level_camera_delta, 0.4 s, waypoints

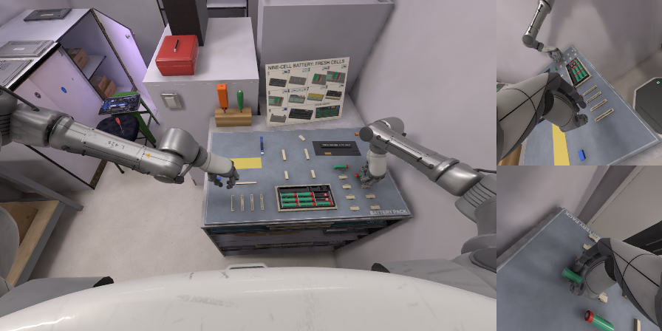R 505 711 416, -1 97 25, 4 25 -97, 23, tips 15 31 134, 26 70 135, 7 70 135, -11 44 71. L -86 603 314, 0 100 0, -100 0 -3, 12, tips 16 -36 134, 25 -65 135, 6 -65 135, -11 -44 71. Base. Camera 750, 0 84 55, 100 0 0

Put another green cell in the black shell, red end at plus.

R500501500500500500492t501505500i500496500m500496500r500500500 L500500500t500499499i500500500r500500499
